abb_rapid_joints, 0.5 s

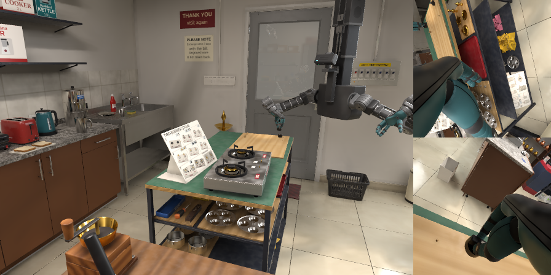R joints 59 32 -47 88 99 -103 -71, 494 -123 999, 0 -1 -100, -55 84 0, 0, tips 15 37 124, 17 58 125, 6 45 63, -10 43 56. L joints 143 123 -105 103 -80 95 56, 345 642 1105, 71 29 -64, -3 92 38, 96, tips 15 12 123, 21 -106 124, 4 -106 125, -13 -107 122. Torso joints 338. Base. Camera 1990 1563 1496, -43 -86 -26, -89 45 0
T_ROB_R: MoveAbsJ [58.8,31.7,-47.4,88.4,98.5,-102.7,-70.6], vmax, fine, tool0;
T_ROB_R: g_MoveTo 0.0;
T_ROB_R: Set_thumb [15.3,36.8,124.2];
T_ROB_R: Set_index [16.7,58.3,125.4];
T_ROB_R: Set_middle [6.1,44.8,62.7];
T_ROB_R: Set_ring [-10.0,42.5,56.5];
T_ROB_L: MoveAbsJ [142.7,122.5,-104.9,102.8,-80.0,95.2,56.4], vmax, fine, tool0;
T_ROB_L: g_MoveTo 96.0;
T_ROB_L: Set_thumb [15.1,12.0,123.1];
T_ROB_L: Set_index [21.1,-105.7,124.2];
T_ROB_L: Set_middle [4.0,-106.2,125.3];
T_ROB_L: Set_ring [-12.6,-106.9,121.5];
Set_torso [338.0];
Set_base [0.0,0.0,0.0];

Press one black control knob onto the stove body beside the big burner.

T_ROB_R: MoveAbsJ [59.0,31.5,-47.4,88.1,98.5,-102.8,-70.7], vmax, fine, tool0;
T_ROB_R: Set_thumb [18.3,52.9,118.2];
T_ROB_R: Set_index [18.9,42.6,119.4];
T_ROB_R: Set_middle [6.0,44.8,62.6];
T_ROB_R: Set_ring [-10.0,43.5,55.4];
T_ROB_L: MoveAbsJ [142.7,122.4,-105.0,102.7,-79.9,95.1,56.4], vmax, fine, tool0;
Set_base [80.4,72.9,-4.0];
